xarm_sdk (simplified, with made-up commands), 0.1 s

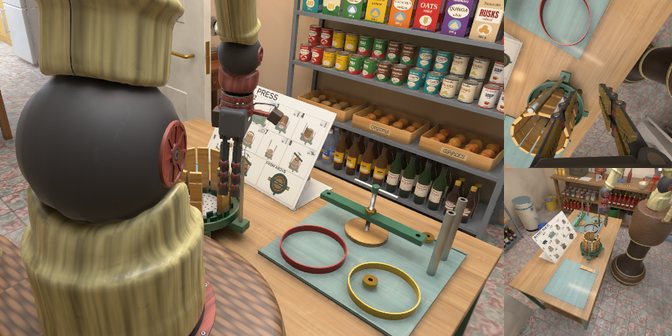R 468 205 217, -2 2 -100, -91 -42 1, 44. Base. Camera -144 -269 678, 72 50 -48, 59 -81 4
arm.set_servo_cartesian([468.2, 205.2, 216.6, 179.5, 1.7, -64.9])
arm.set_gripper_position(284)
base.move(0.0, 0.0, 0.0)

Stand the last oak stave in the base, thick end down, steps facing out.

arm.set_servo_cartesian([431.9, 261.2, 205.0, 179.6, 3.7, -85.0])
